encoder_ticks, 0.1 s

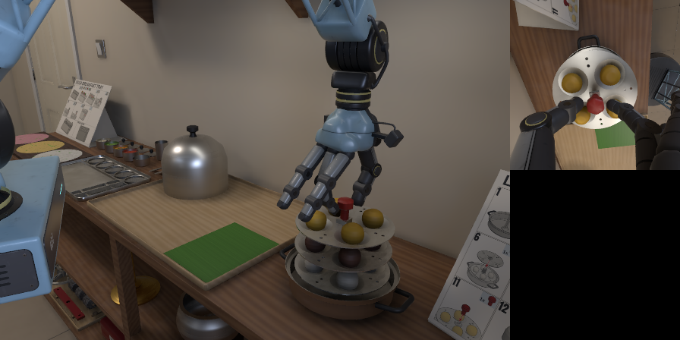R joints 38 39 48 110 -39 49 -160, 672 -14 1020, -1 -1 -100, -98 -20 1, 40, tips 0 -33 176, 30 125 157, 0 31 178, -30 124 157. Torso joints 566. Camera 260 -597 1328, 34 88 -34, 93 -37 -1
2478,2490,2598,3303,1606,2606,228,40,0,-33,176,30,125,157,0,31,178,-30,124,157,566

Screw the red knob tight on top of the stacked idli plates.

2488,2497,2611,3306,1594,2607,189,36,0,-30,176,30,124,158,0,28,178,-30,124,157,566
